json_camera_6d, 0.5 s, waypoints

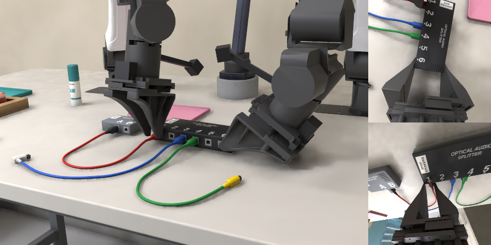R -52 14 758, -8 99 11, 84 13 -53, 20. L 81 25 726, -44 71 54, 53 -28 80, 60. Camera 256, -4 -96 -29
{"right": {"position": [-0.052, 0.014, 0.758], "rotation": [0.544, -0.048, 0.838, 0.835, 0.131, -0.534], "gripper": 0.020}, "left": {"position": [0.081, 0.025, 0.726], "rotation": [-0.722, -0.643, 0.255, 0.531, -0.278, 0.801], "gripper": 0.060}}

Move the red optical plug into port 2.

{"right": {"position": [-0.051, 0.020, 0.760], "rotation": [0.544, -0.048, 0.838, 0.835, 0.131, -0.534], "gripper": 0.020}, "left": {"position": [0.081, 0.025, 0.726], "rotation": [-0.717, -0.647, 0.260, 0.537, -0.275, 0.798], "gripper": 0.049}}
